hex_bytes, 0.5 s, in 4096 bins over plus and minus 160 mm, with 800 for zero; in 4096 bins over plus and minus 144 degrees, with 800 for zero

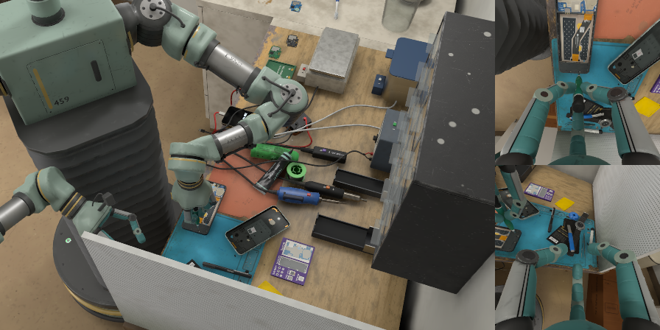R -250 1118 552, 78 50 -38, -51 15 -85, 36, tips 0 -26 146, 23 13 147, -22 12 146. L -115 1159 669, 0 100 0, 97 0 26, 6, tips 0 14 146, 9 -5 147, -8 -3 146. Base. Camera 1259, 1 82 58, 100 -1 0

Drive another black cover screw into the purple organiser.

800800800800800800BF9800800800800800800800800800814820800800801B66C31800800800800800800800800800800800800
